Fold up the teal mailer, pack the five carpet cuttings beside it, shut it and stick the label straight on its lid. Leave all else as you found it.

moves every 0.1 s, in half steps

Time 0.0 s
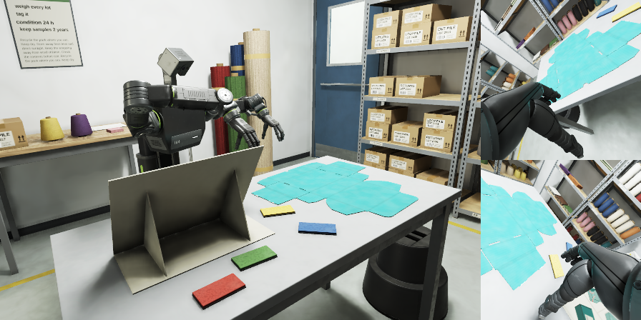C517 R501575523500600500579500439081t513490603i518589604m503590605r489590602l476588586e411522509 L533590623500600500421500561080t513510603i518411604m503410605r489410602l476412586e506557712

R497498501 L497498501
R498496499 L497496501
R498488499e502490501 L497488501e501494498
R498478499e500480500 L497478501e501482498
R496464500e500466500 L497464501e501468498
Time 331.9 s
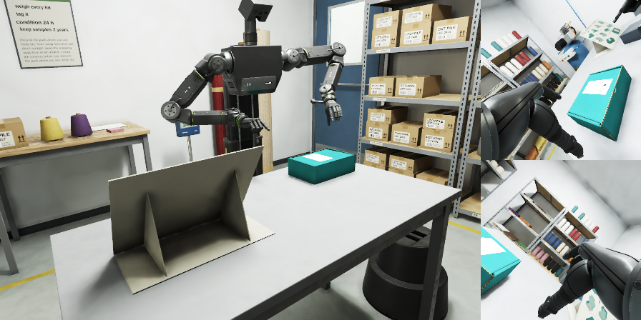C517 R519575577541574447545433441061t513489603i513589604m506537562r491534555l482533550e415550616 L607572621499593463504537593080t513510603i517414605m503410605r489410602l476412586e634491708

L499498502
hold
R497498503
hold
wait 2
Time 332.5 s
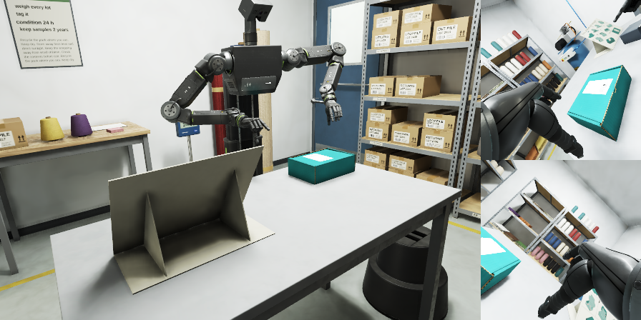C517 R519575577541574447545433441061t513489603i513589604m506537562r491534555l482533550e415550616 L607572621499593463504537593080t513510603i517414605m503410605r489410602l476412586e634491708

hold
hold
hold
hold
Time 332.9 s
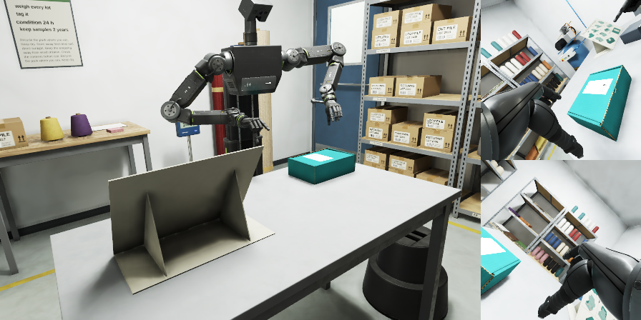C517 R519575577541574447545433441061t513489603i513589604m506537562r491534555l482533550e415550616 L607572621499593463504537593080t513510603i517414605m503410605r489410602l476412586e634491708

hold
hold
hold
hold
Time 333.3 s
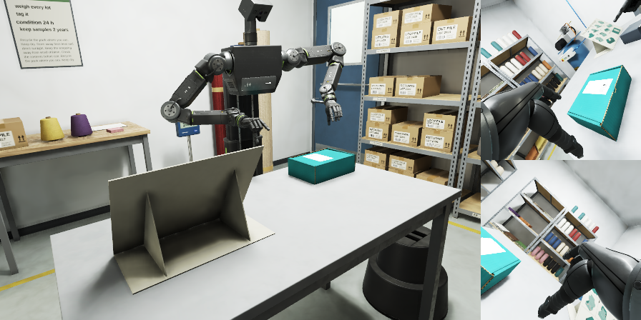C517 R519575577541574447545433441061t513489603i513589604m506537562r491534555l482533550e415550616 L607572621499593463504537593080t513510603i517414605m503410605r489410602l476412586e634491708

done
